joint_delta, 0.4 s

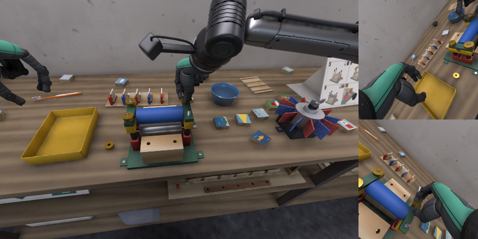R joints 113 46 -88 122 68 -80 70, 484 -69 148, 1 1 -100, 99 14 1, 16, tips 15 33 123, 24 62 125, 7 66 125, -10 43 56, -22 42 51. L joints 136 82 -105 118 96 -71 13, 472 281 197, -1 1 -100, -91 42 1, 37, tips 15 -20 124, 24 -72 125, 6 -73 125, -10 -40 66, -22 -39 60. Torso joints 205. Base. Head -7 36. Camera 161 -10 395, 70 -10 -71, -12 -99 2

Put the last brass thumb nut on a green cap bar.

R527418480467500349746485t505524490i498489496m499484493r500501500l501499500 L502499502502500497503500t500500500i500501500m500500500r500500500l500500500 T499 B500500500 E499500
